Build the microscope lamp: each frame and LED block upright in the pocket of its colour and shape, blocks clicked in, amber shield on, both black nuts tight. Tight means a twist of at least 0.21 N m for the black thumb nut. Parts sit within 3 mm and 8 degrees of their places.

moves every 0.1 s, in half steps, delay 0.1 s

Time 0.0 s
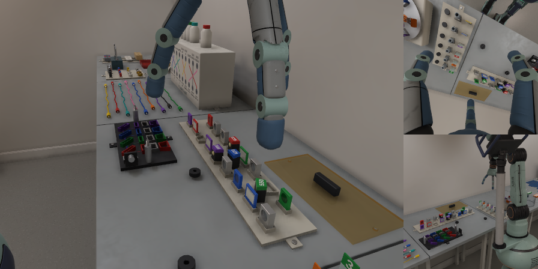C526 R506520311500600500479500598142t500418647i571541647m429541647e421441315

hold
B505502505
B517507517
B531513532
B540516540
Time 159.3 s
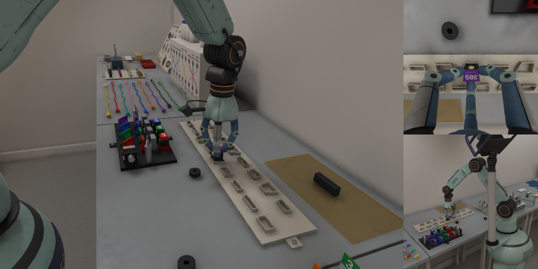C526 R512586408500600500520500598025t500478646i521512647m487508647e466464365

Rt500517492i478488488m520489486
hold
Ri479487488
R500496500t500516492i478486487m519489487
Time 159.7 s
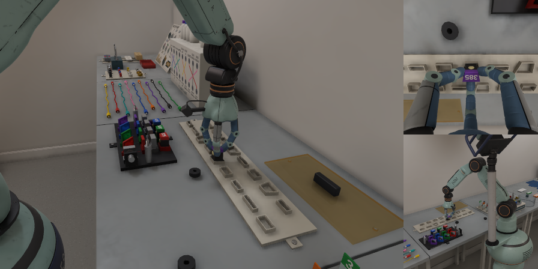C526 R512586408500600500520500598021t500480646i519511646m489506645e466464365

R500478500t500517492
R499454502i477486486m520489487
R495430504t500518491
R490418510i476485485m521488486
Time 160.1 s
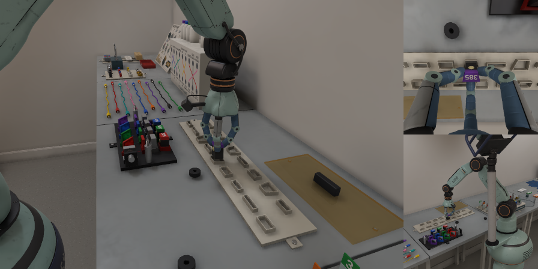C526 R512581408500600500520500598020t500480646i519511646m489506645e464462363

R471432532499500502500t500520490i474484483m523487484
R451454558t500522488i472483481m525486482
R439478572499500502500
R435494574
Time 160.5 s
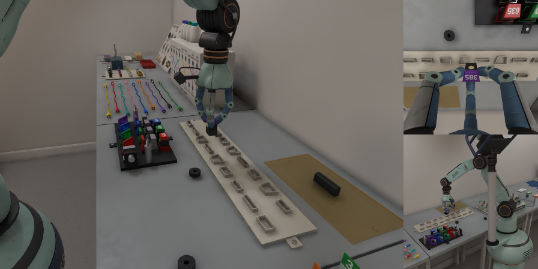C526 R506567414500600500520500598020t500480646i519511646m489506645e457457361

R435500574501500503500i473482481
R435502574500500504500
R434500576
R434500576
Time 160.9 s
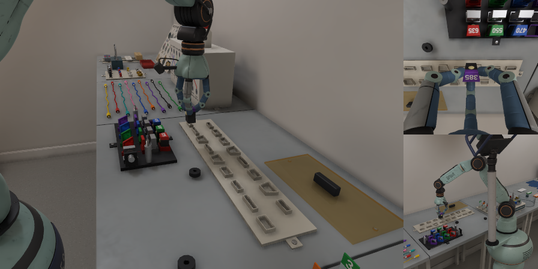C526 R491566430498600499520501598020t500481645i519511646m489506645e453458369

R433500575m524487483
R435500574501500503500
R435500574
R435504574501500503500
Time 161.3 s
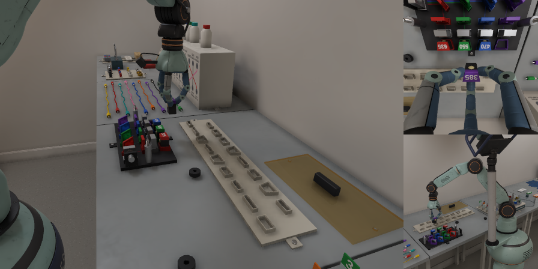C526 R476566446497600499520502598020t500481645i519511646m489506645e448462378

R437516571
R446534562499500502500
R466554538
R488564514
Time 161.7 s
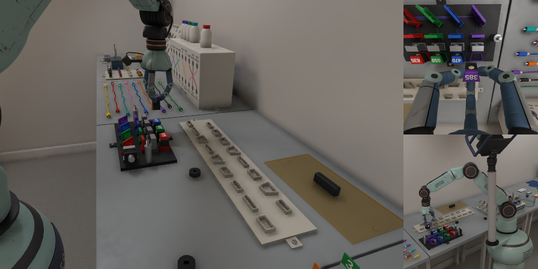C526 R463570461496600498520503598020t500481645i519511646m489506645e443469388

R499548502
R501524498502500501500
hold
R500502500
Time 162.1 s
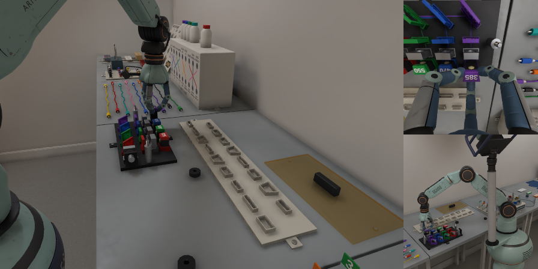C526 R461580463496600498520503598020t500481645i519511646m489506645e444473392

hold
hold
Ri473481480m523487484
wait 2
R500508500t500530481i463476468m533482472
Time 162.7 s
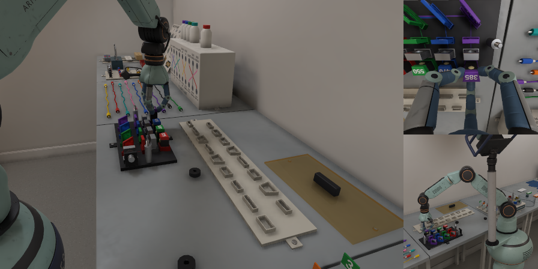C526 R461580463495600498520502598020t500481645i519511646m489506645e444473392

R501516498t500533478i461475464m535480468
R501518498t500533477i460475463m535480467
R500516500
R500514500i460474462
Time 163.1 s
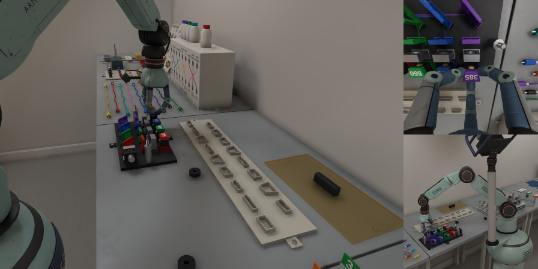C526 R461583463495600498520503598019t500481645i519511646m490506645e444474393

R500514500
R498514499
R498514499
R500516500
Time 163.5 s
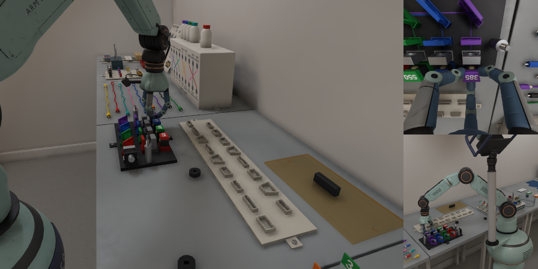C526 R461586463495600499520502598019t500481645i518511646m490506645e445476394

R500520500
R500524500
R498528499t500532479i460476465m536479464
R498526499
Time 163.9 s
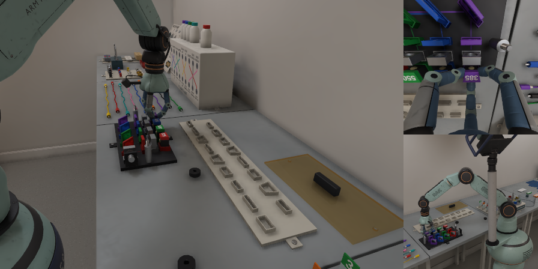C526 R461587463495600499520502598019t500481644i518511645m490506644e445476394

hold
hold
R498512499t500518491i477486486m521488485
R498500499t500501500i499500500m501500500
R498498499t500498500i501501500m499501500
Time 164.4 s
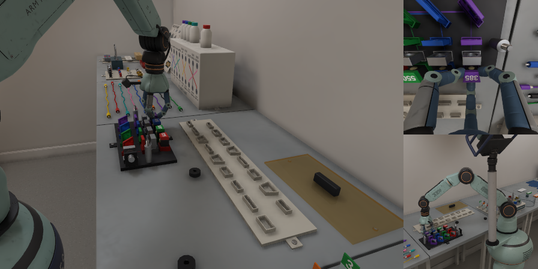C526 R461587463495600499520502598019t500481644i519511645m490506644e445476394

R500498500500500500500t500496500i502501500m497501500
R500496500t500489500i508504500m486508500
R500492500t500473501i521512500m471516500
R500472500t500477501i520511500m473515501
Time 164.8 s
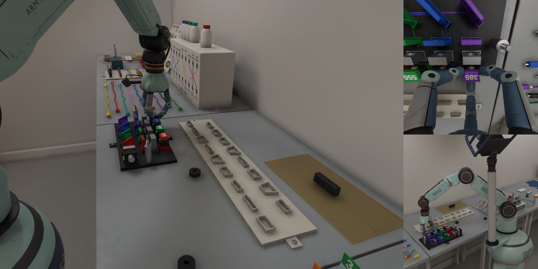C526 R461586463495600499520502598026t500478645i521513646m487508645e445476394

R504452497500498500500t500486501i513507500m483510501
R526440482500494500500
R550442461500492500500
R570462445500490500500
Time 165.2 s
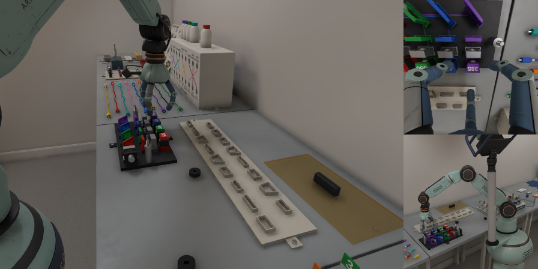C526 R463577461495600499518502598076t500454646i540523646m460523646e445471390

R583484438500490500500
R587498435499490497500
R586502437499488497500
R585500434498488499500
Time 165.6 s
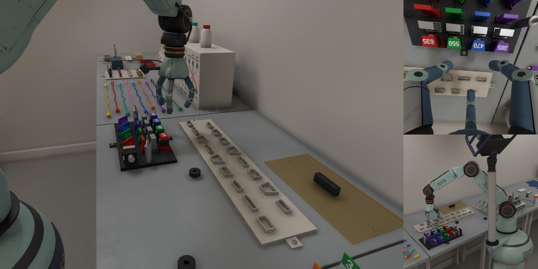C526 R480572449496600499510502599077t500454647i540523646m460523646e451466381

R587500435500490500500
R587500435501490498500
R587500435499490497500
R584500436499490497500
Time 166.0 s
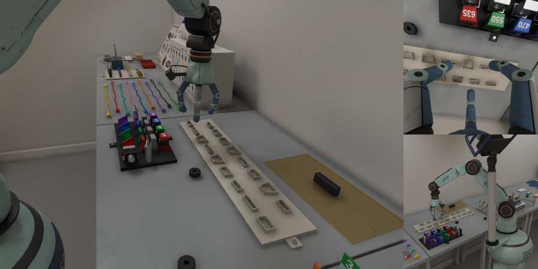C526 R497572437496600499503501600077t500454647i540523646m460523646e459466375

R585502434501490498500
R585502434501490498500
R585500434498490499500
R586500437498488499500
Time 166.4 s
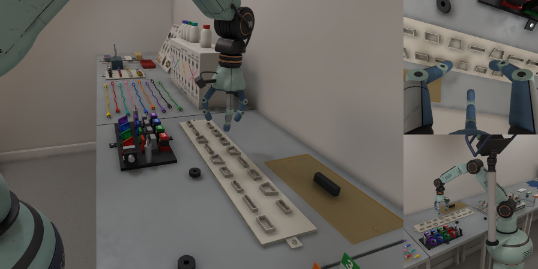C526 R519572421497600500494500600077t500454647i540523646m460523646e467467369

R586500437499488497500
R585502434501490498500
R585500434501490498500
R587500435499490497500
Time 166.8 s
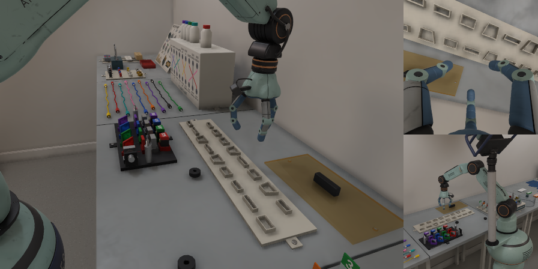C526 R538572408498600499486500599077t500454647i540523646m460523646e475472364

R587500435499490497500
R587502435501490498500
R587502435501490498500
R584508436501490498500
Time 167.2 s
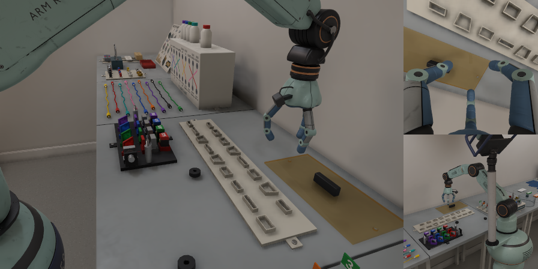C526 R558572394499600500478500598077t500454647i540523646m460523646e485480358

R580518439501490498500
R562542452499490497500
R541562470499492497500
R518550487501494498500
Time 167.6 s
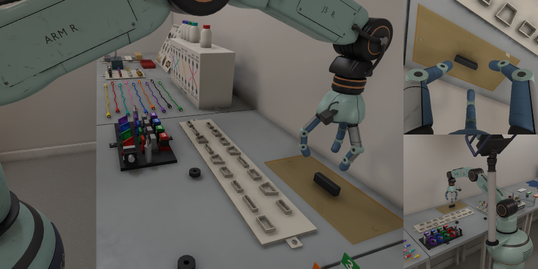C526 R575577381499600500470500595077t500454647i540523646m460523646e495493353

R506526497
R500510500
R500504500498500499500
hold
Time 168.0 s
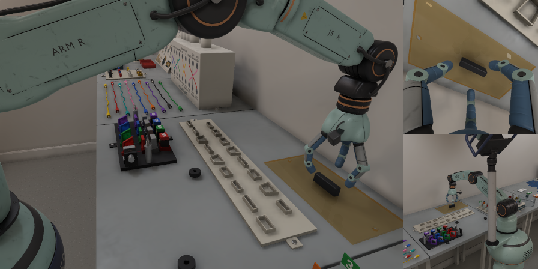C526 R577584380500600501468499595077t500454647i540523646m460523646e498498353

hold
hold
R496520500500498500500t500505500i496498500m504497500
R493542501500496500500
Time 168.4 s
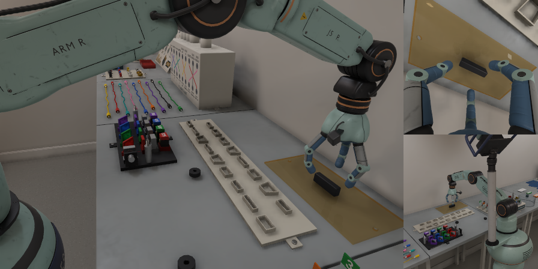C526 R577584380500600500468500595077t500454647i540523646m460523646e498499353

R495540502t500505500i496498500
R497526501t500505500i496498500m504498500
R500512500t500505500i496498500m504498500
R500504500t500505500i496498500m504498500
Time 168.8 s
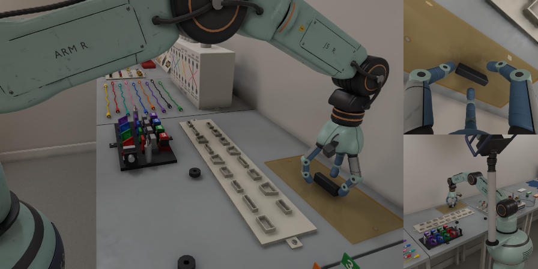C526 R576592380500600500466500594067t500460647i536521646m464521646e499500354

Rt500505500i496498500m504498500
Rt500500499i496498500m504498500
Rt500499500i496498500m504498500
Rt500498500i496498500m504498500
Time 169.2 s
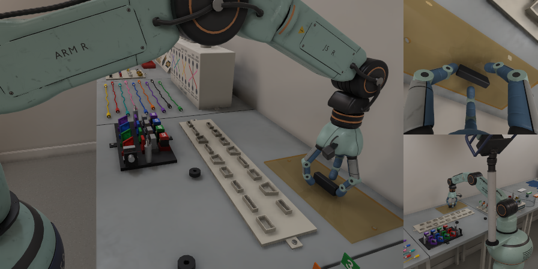C526 R576592380500600500466500594057t500464647i532519646m469518646e499501354

Ri496498500m504498500
Ri496498500m504497500
Ri497497500m504497500
Ri497497500m504498500
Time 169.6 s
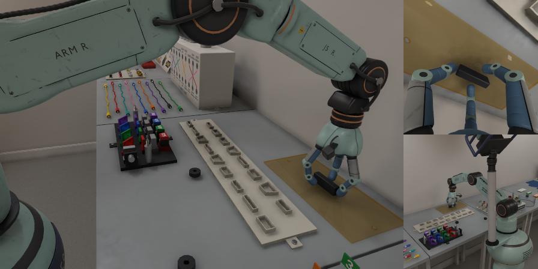C526 R576592380500600500466500594051t500462647i527516646m473516646e499501354

Ri497498500m504498500
Ri496498500m504498500
Ri496498500m504498500
Ri496498500m504498500
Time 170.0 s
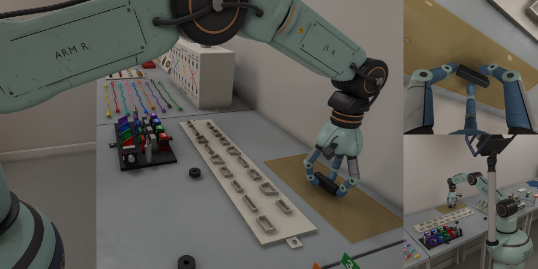C526 R576592380500600500466500594046t500462647i524514646m477513646e499501354

Ri496498500m504498500
Ri496498500m504497500
Ri496498500m504497500
Ri496498500m504497500
